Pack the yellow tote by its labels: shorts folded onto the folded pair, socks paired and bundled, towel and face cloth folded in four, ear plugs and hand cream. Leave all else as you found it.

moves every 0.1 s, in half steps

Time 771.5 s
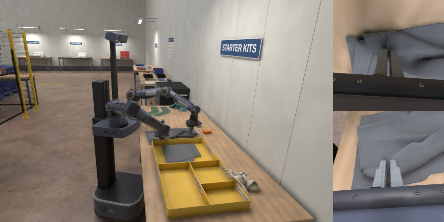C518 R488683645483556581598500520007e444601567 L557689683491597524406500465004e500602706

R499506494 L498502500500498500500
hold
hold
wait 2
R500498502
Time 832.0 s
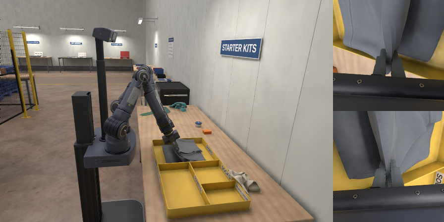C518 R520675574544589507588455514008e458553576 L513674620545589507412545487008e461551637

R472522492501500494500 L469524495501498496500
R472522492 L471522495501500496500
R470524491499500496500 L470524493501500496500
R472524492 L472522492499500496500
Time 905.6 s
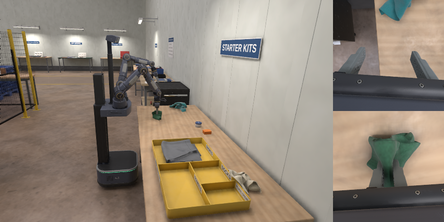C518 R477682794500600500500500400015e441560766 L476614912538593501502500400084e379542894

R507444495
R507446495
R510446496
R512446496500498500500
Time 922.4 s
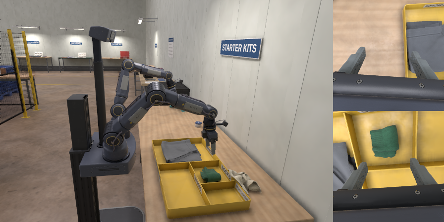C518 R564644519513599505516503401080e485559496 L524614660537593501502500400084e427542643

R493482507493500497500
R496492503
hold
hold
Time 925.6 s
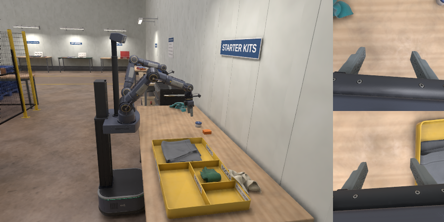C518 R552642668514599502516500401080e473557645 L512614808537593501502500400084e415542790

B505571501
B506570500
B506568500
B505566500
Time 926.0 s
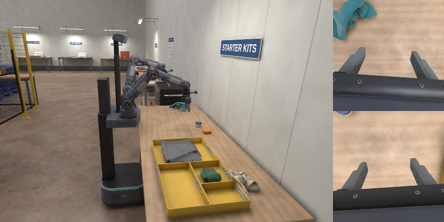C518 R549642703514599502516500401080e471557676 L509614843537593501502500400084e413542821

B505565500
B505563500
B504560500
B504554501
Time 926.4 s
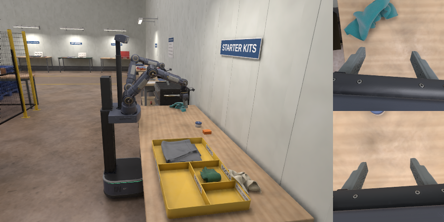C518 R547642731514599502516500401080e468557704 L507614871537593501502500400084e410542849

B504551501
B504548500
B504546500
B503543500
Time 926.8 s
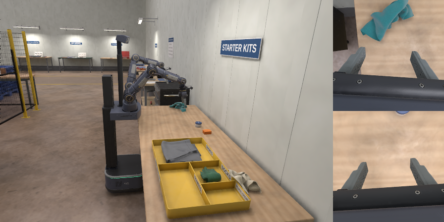C518 R546642752514599502516500401080e467557726 L505614891537593501502500400084e409542871

B503538500
B503532500
B502528500
B502524500
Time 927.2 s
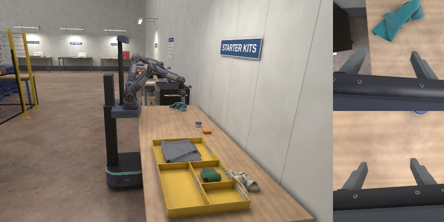C518 R544642766514599502516500401080e465557741 L504614905537593501502500400084e407542886

B502520500
B501515500
B500511500
B500506500
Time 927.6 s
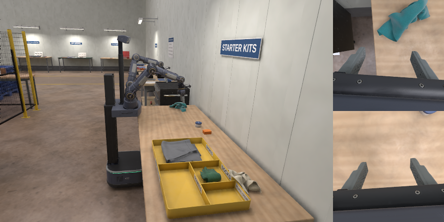C518 R544642772514599502516500401080e465557748 L503614912538593501502500400084e407542893

hold
hold
L503506495500496500500
L510518496500490500500
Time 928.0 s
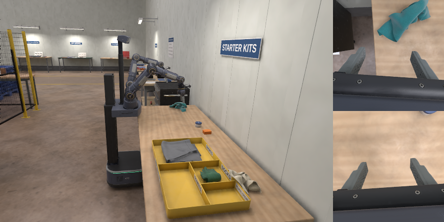C518 R544642772514599502516500401080e465557749 L504615911537593502504500400084e407542893

L521536495498482502500
L531550493499476504500
L537558490499472504500
L537560490498470502500
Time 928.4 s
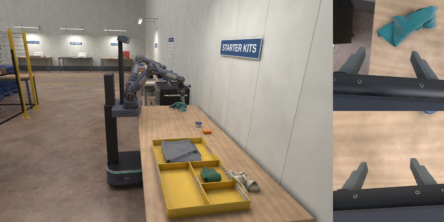C518 R544642772514599502516500401080e465557749 L512627910534594507523499403084e417544893

L539562490498470502500
L537558490498472502500
L537560490498470502500
L537562490499470504500
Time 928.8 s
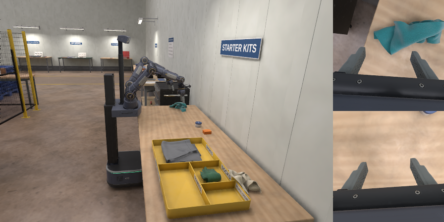C518 R544642772514599502516500401080e465557749 L520641907529595513545499411084e432549889

L539560490499470504500
L539560490498470502500
L537560490498472502500
L535560488498472502500
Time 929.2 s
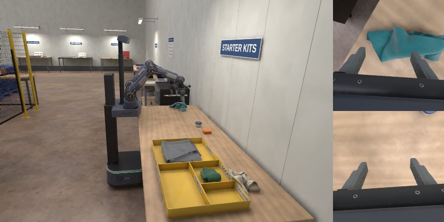C518 R544642772514599502516500401080e465557749 L529655905522596518564499423084e447558883

L535558488498470502500
L533554491498474502500
L523540492498482502500
L514524496500488500500
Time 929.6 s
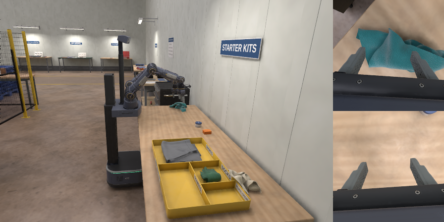C518 R544642772514599502516500401080e465557749 L536665903517597520576500436084e459568879

L504508497500494500500
L500502498
L498500500
hold
hold
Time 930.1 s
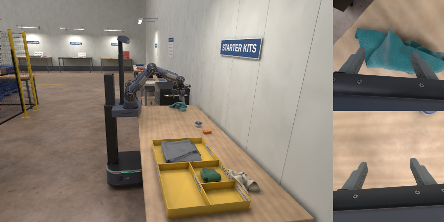C518 R544642772514599502516500401080e465557749 L536666903516597520577500437084e460570878

hold
L498496500
L496496503
hold
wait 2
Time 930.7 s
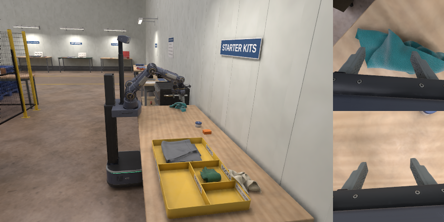C518 R544642772514599502516500401080e465557749 L536666904516597520577500437084e460569878

L498500502500502500500
L499500504500506500494
L499502508500512500500
L498504512500518500488
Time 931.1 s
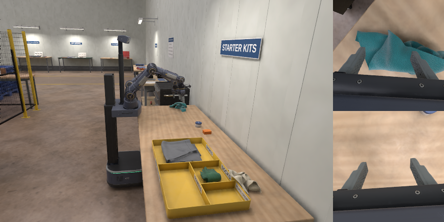C518 R544642772514599502516500401080e465557749 L537667905517597519573500432082e460570880

L498508514500520500500
L500512512500520498492
L502516512500520498500
L504518510500520500495
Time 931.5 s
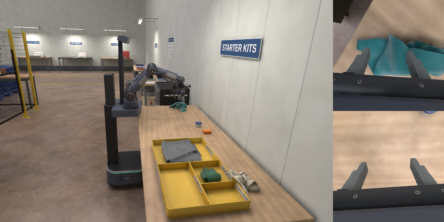C518 R544642772514599502516500401080e465557749 L537670908521597516562500421062e459571884

L504522510500520500500
L503524508500520500496
L503524508500518500500
L505526507500512500500
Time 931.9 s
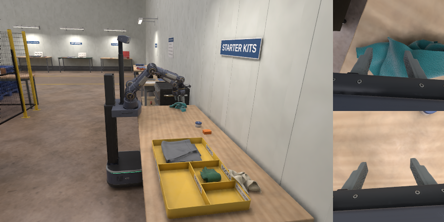C518 R544642772514599502516500401080e465557749 L538676909522597513550500413058e461575889

L507534507500506498500
L507542507
L509546507
L509548505500500500500
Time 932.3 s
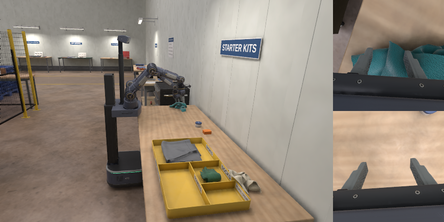C518 R544642772514599502516500401080e465557749 L541685911523597512548500412058e464582890

L507538503
L504522501
L502510500
hold
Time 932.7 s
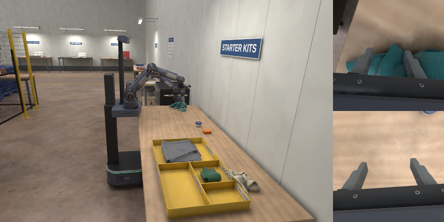C518 R544642772514599502516500401080e465557749 L542690911523597512548500412058e466587891

hold
hold
hold
L498498500500500500491
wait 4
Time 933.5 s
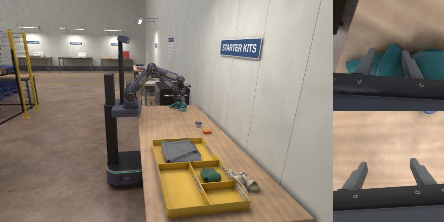C518 R544642772514599502516500401080e465557749 L542690911523597512548500412049e466587891

hold
L496498501500500500492
L498498498
L501498494500500500491
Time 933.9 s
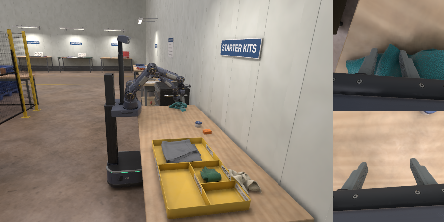C518 R544642772514599502516500401080e465557749 L542690911523597512548500412041e466587891

L502498489
L504498489502500500491
L505498491
L503498491500500500490
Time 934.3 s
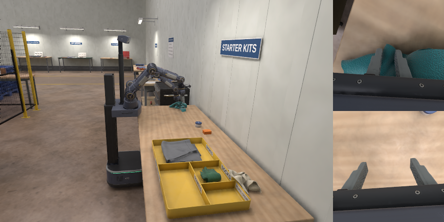C518 R544642772514599502516500401080e465557749 L543690909523597513548500412023e467587889

L503498491
L503498491500500500494
L503500491500500500494
L503500491
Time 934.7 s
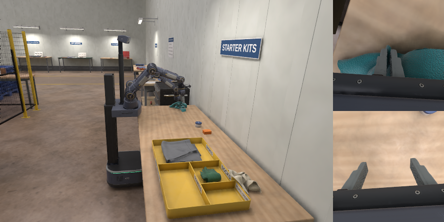C518 R544642772514599502516500401080e465557749 L544690907522597513548500413006e468588888

L502498489
L502498489
L501498494
L500498498
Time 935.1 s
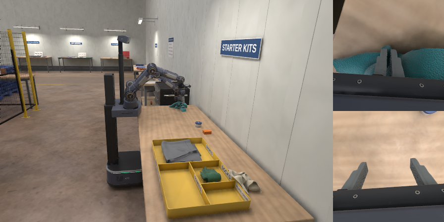C518 R544642772514599502516500401080e465557749 L545690906522597513548500413006e468588887

hold
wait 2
L498492498
L496484499
L495472497
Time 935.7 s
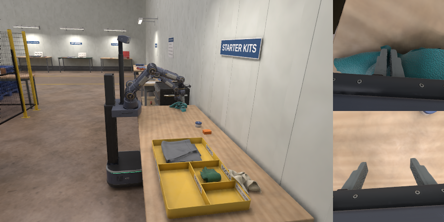C518 R544642772514599502516500401080e465557749 L545688905522597513548500412006e468587887

L493462495
L491452493
L489448494
L489446492
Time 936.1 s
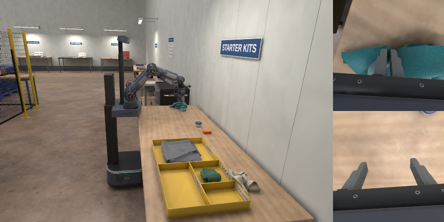C518 R544642772514599502516500401080e465557749 L543679904523597513548500412006e465580886

L489448492
L488448490500502500500
L486448488
L486448488500502500500
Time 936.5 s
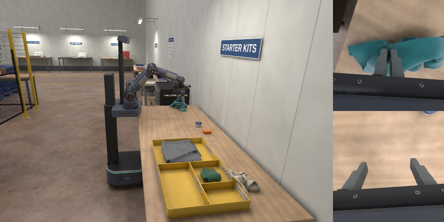C518 R544642772514599502516500401080e465557749 L541668902523597512548500412006e460572885

L486450488500504500500
L484450488500504500500
L484450486500504500500
L481450485500504500500
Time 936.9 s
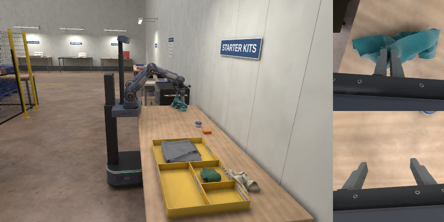C518 R544642772514599502516500401080e465557749 L538657899523597512545500411006e454565884

L481450485500504500500
L481450485500504500500
L481452483500504500500
L481456485500504500500
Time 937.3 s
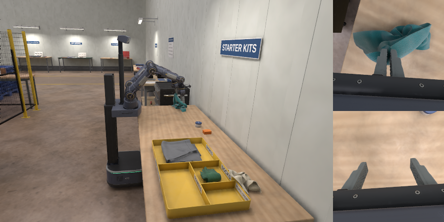C518 R544642772514599502516500401080e465557749 L534646896524596511542500409006e448558883

L482462487500504502500
L486474490
L491484493
L495492497
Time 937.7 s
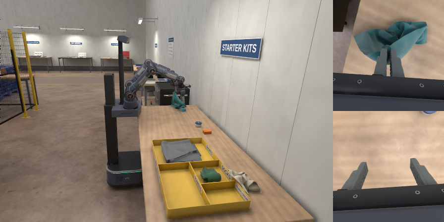C518 R544642772514599502516500401080e465557749 L532640894523597511541501409006e445555882

hold
hold
hold
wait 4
R496498499 L496494499500502498500
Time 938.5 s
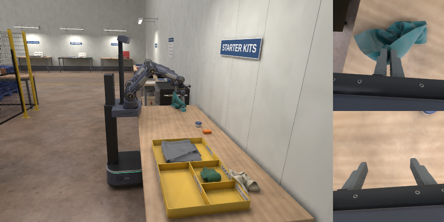C518 R544642772514599502516500401080e465557749 L532640893523597511541501409006e445555882

R493498497500498498500 L495490497
R491496491502494498500 L495484493
R488494488502492498500 L492478491500502498500
R485494484502490498500 L490470489501502496500
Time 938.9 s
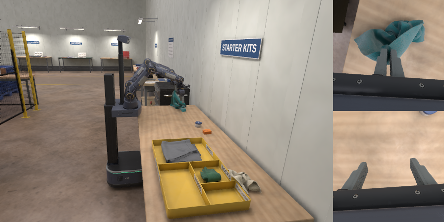C518 R542641770515599504521500402080e463556747 L531636892525596510539500408006e442553882

R483494481501486496500 L488464486501504496500
R478492477503484495500 L485456480503504495500
R475492474503482495500 L484452478503504493500
R475490472503482493500 L484446474501506494500
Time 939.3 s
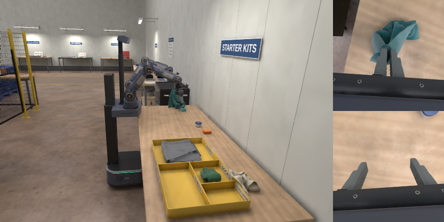C518 R538640764518598508533501406080e457553742 L528627888530595511536500407006e436549881

R473490472503480493500 L484446474501506494500
R473490474505480493500 L484446474503506493500
R475492474505480493500 L484446474503506493500
R476492476503480493500 L483446472501504494500
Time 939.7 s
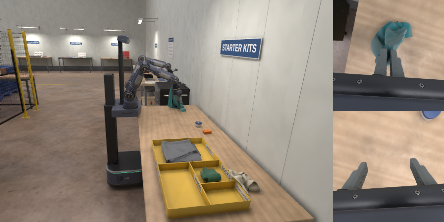C518 R532638759522597514547502412080e450551736 L525615882535593512532500405006e429544880

R476494476503480493500 L483446472501504494500
R476494478503480493500 L485448472503506493500
R476492478503480495500 L485448472503506493500
R476492480505480495500 L483448470503506493500
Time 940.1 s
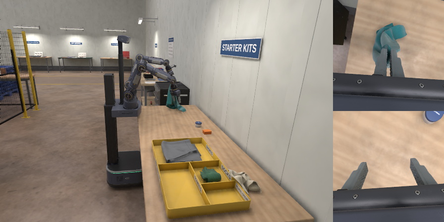C518 R528637754523595519559502419080e444549732 L522605876539591512529500404006e422541879

R477494481505480493500 L483448470501506494500
R477496483503480493500 L483448470501506494500
R477496483503480493500 L485448470503504493500
R475498486503480495500 L485450470503504493500
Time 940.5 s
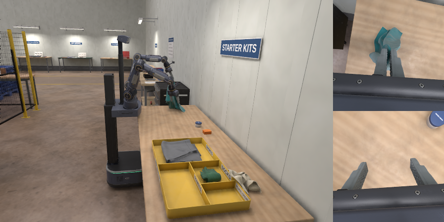C518 R523636750525593527572501431080e438548729 L519593868545589512525500403006e416540879

R478496487505480495500 L485450470501506492500
R478498489507480495500 L483448470501506492500
R478498491510482496497 L483450468503504491500
R478498489510482496497 L484450466502504489500
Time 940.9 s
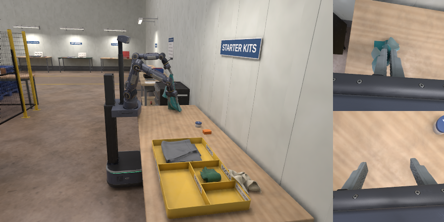C518 R519636747523591536582502442080e435548726 L516582861551585511521500402006e412538879

R478496489510482496500 L484450466500504490500
R478496489510482496500 L485452468501504492500
R480498491510480496496 L484450466501506492500
R480498491510480496500 L484450464502506489500
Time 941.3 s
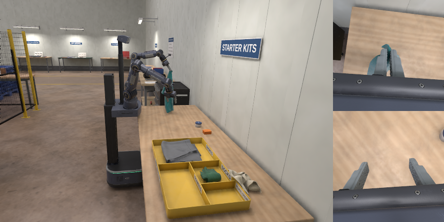C518 R514636745519587545589503455076e433549724 L513571853557581510517499401006e409538878

R478498491508482497500 L484452466502504489500
R478498491508482497500 L484454464501504492500
R479498493510480496500 L486452464501504492500
R481498495510480496497 L486452464500506490500
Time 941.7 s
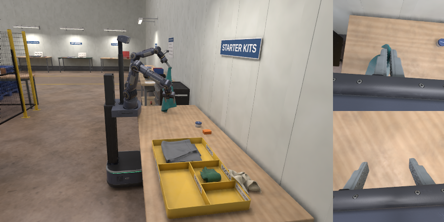C518 R510636743515583553595503469073e433550722 L510561845563577508514499401006e407537877

R481498495510482496500 L484452464502506489500
R479498493510482496500 L484452462502504489500
R479498495510482496500 L485454460501504492500
R481498497510482496500 L486456462501504492500
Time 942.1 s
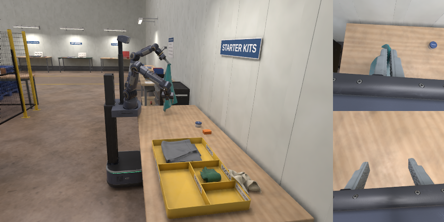C518 R506636741509579561598502483073e433551719 L507550836569572507510500401006e407537875

R483498497508482497500 L486458466501504492500
R484498499506484497497 L487462470501504492500
R486498500506486497500 L488468474501504492500
R490498502506490497497 L489474480501502494500
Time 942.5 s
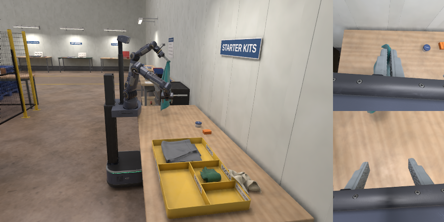C518 R503636741503575566600500494073e434553717 L505543829573568506508500400006e407537872

R490498502504492499500 L491480483501502496500
R492498501502494500500 L494486491
L495490497500502498500
hold
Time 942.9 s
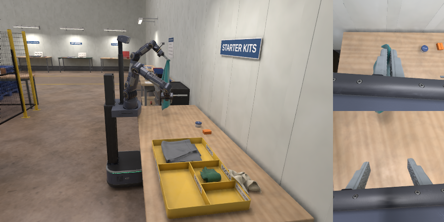C518 R503636741501574567600500498070e435554717 L504540827574567505506500400006e408536870

hold
hold
hold
hold
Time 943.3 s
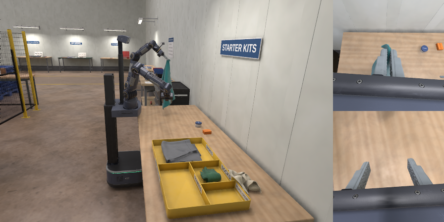C518 R503636741501574567600500498070e435554717 L504540827574567505506500400006e408536870

R496498503
R497498505
L495500505
hold
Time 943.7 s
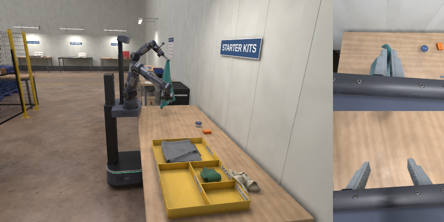C518 R502636741501574567600500498070e435554717 L504541827574567505506500400006e408536870

L496498503
hold
hold
hold
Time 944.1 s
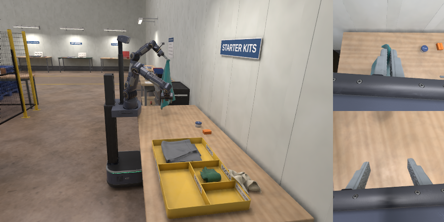C518 R502636741501574567600500498070e435554717 L504540827574567505506500400006e408536870

hold
hold
hold
hold
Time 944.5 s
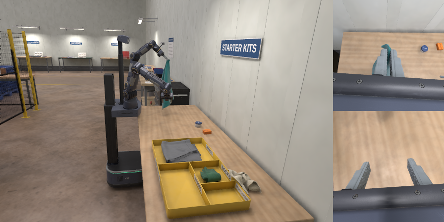C518 R502636741501574567600500498070e435554717 L504541827574567505506500400006e408536870

hold
hold
hold
hold
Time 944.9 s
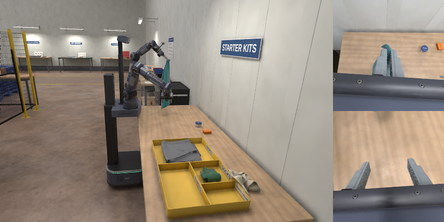C518 R502636741501574567600500498070e435554717 L504541827574567505506500400006e408536870

hold
hold
hold
hold
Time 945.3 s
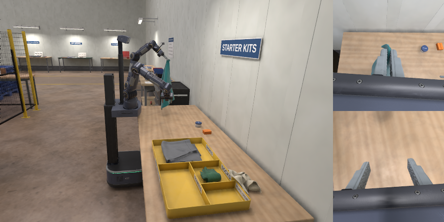C518 R502636741501574567600500498070e435554717 L504540827574567505506500400006e408536870

hold
hold
hold
hold
